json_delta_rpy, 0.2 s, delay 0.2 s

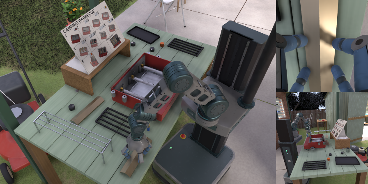R 503 -94 26, -1 0 -100, 50 87 0, 70, tips 0 -49 158, 39 0 159, 0 40 156, -48 0 157. Base. Camera 961 380 1167, -49 -50 -72, -71 71 -1

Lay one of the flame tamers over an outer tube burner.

{"arm": {"position": {"x": -20.6, "y": -8.7, "z": 34.7}, "rotation": {"roll": 0.0, "pitch": 0.0, "yaw": -7.4}, "grip": 0.34}}
